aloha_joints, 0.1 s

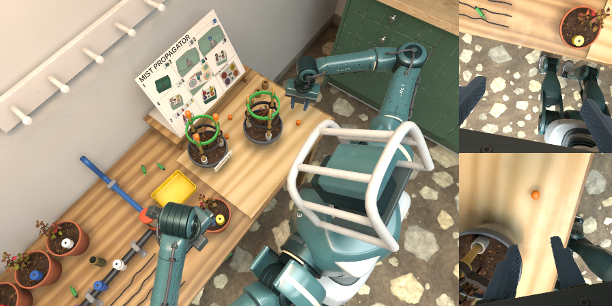R joints 121 76 -124 120 -85 84 -72, 368 -343 200, -1 1 -100, -92 -40 1, 36. L joints 134 69 -89 123 129 -115 63, 280 280 422, 0 0 -100, 0 -100 0, 110. Torso joints 427. Base. Camera 65 314 1258, 33 -29 -90, -77 -64 -7
[2.341, 1.201, -1.556, 2.139, 2.247, -2.003, 1.098, 1.00, 2.116, 1.331, -2.158, 2.090, -1.476, 1.463, -1.264, 0.32, 0.427, 0.000, 0.000, 0.000]

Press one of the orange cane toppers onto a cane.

[2.341, 1.201, -1.556, 2.140, 2.247, -2.003, 1.098, 1.00, 1.989, 1.341, -2.204, 2.065, -1.581, 1.331, -1.322, 0.32, 0.427, 0.000, 0.000, 0.000]
